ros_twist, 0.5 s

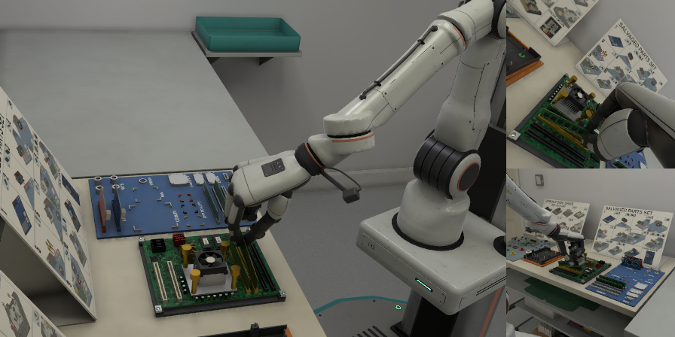R 562 -74 67, 5 -20 -98, 92 -37 13, 0, tips 21 59 175, 23 78 178, 9 63 92, -14 60 82, -31 58 74. Base. Camera 1209 690 791, -56 -66 -49, -80 60 11

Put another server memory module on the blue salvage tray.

twist: {linear: {x: -0.010, y: -0.020, z: 0.031}, angular: {x: 0.27, y: -0.10, z: 0.00}}
gripper: {position: 0.000}
thumb: {thumb_x: -0.002, thumb_y: 0.004, thumb_z: -0.001}
index: {index_x: -0.001, index_y: -0.001, index_z: -0.001}
middle: {middle_x: 0.000, middle_y: 0.001, middle_z: -0.006}
ring: {ring_x: 0.001, ring_y: 0.003, ring_z: -0.007}
little: {little_x: 0.001, little_y: 0.002, little_z: -0.004}
cmd_vel: {linear: {x: 0.000, y: 0.000}, angular: {z: 0.000}}
